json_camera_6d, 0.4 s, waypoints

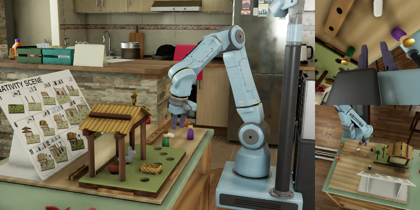R 65 77 1382, -12 93 34, 79 -12 60, 27. Base. Camera 446, 0 -98 -21
{"arm": {"position": [0.065, 0.077, 1.382], "rotation": [-0.603, -0.338, 0.722, 0.789, -0.122, 0.602], "gripper": 0.027}, "base": [0.000, 0.000, 0.000]}

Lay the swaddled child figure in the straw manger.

{"arm": {"position": [0.046, 0.082, 1.446], "rotation": [-0.519, -0.344, 0.783, 0.850, -0.107, 0.516], "gripper": 0.027}, "base": [0.000, 0.000, 0.000]}
